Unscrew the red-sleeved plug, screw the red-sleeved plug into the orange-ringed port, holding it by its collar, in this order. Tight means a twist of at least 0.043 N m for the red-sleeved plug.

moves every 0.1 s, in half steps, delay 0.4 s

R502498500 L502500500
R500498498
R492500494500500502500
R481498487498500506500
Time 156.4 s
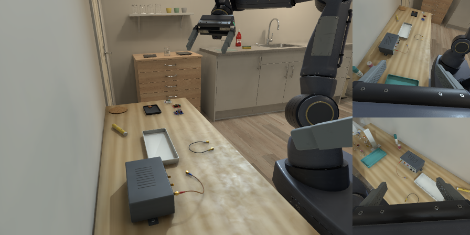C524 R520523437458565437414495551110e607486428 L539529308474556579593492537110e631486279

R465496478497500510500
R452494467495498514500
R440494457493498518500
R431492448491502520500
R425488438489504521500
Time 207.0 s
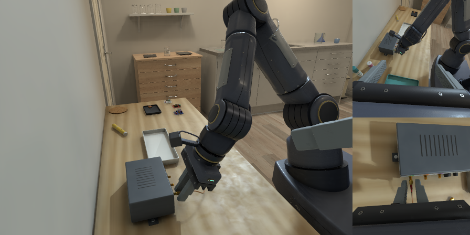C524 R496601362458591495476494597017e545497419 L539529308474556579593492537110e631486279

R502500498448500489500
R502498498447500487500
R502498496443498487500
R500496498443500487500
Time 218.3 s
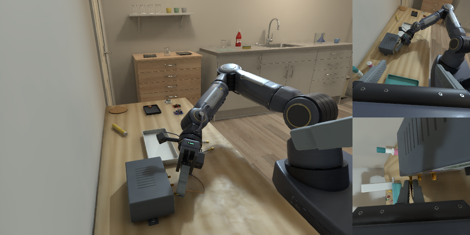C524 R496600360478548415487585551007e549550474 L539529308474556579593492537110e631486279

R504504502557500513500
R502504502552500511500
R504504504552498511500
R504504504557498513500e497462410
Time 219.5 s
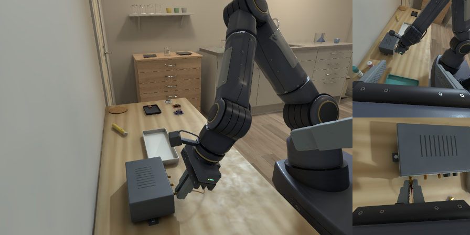C524 R496601362451585520477465591007e541499408 L539529308474556579593492537110e631486279

R502496504557500513500
R502498502536500510500
hold
hold
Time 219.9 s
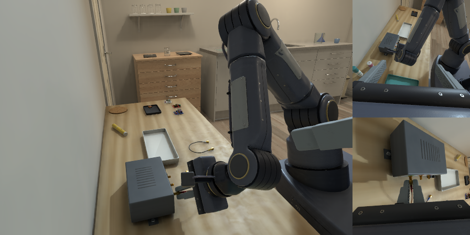C524 R496600363442558557484423561007e535508382 L540529307474556579593492537110e631486279

hold
hold
hold
hold
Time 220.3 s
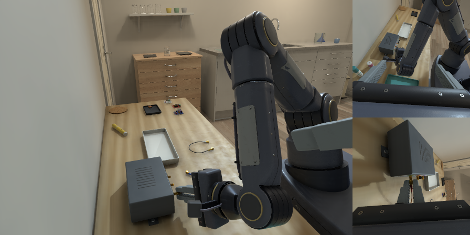C524 R496600363440545566488413548007e534512374 L540529308474556579593492537110e631486279

R502500502
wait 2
R504500502
R508500504
R510500505
R510498507
R507498514
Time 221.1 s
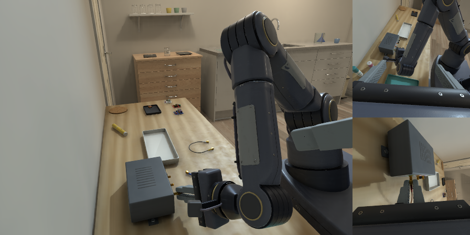C524 R496600363440545566488413549007e534512374 L539529307474556579593492537110e631486279

R503500522
R499500528
R495498528
R493498528
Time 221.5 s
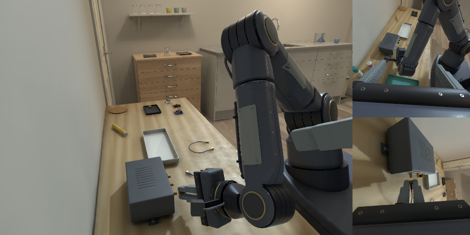C524 R497600364440545565488414549007e535512374 L539529307474556579593492537110e631486279

R493498524
R491498514
R492498504
R494500500
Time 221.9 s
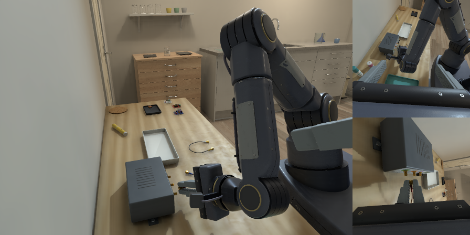C524 R497600370440545565488414549007e534510378 L539529308474556579593492537110e631486279

hold
hold
R502498502
hold
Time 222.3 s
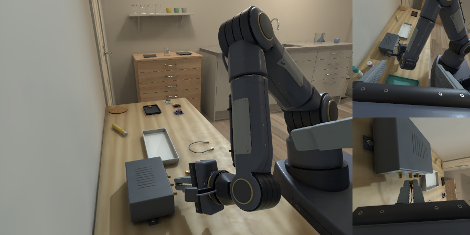C524 R494600372440546565488414549007e534510379 L539529308474556579593492537110e631486279

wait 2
R500496500
hold
R498498500
hold
R498500502
hold
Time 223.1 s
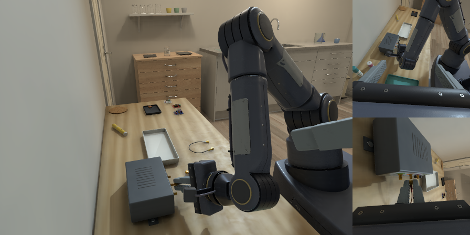C524 R494600372440545566488414549007e534510379 L539529308474556579593492537110e631486279

R498498502
hold
hold
R500500500484500495500
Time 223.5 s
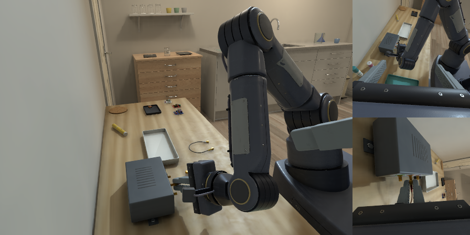C524 R493600371440545565488414549007e534510379 L539529308474556579593492537110e631486279

R500500500466500492500
R500502500454500490500
R500502500449500487500
R500502500445500487500
R500502498441500487500
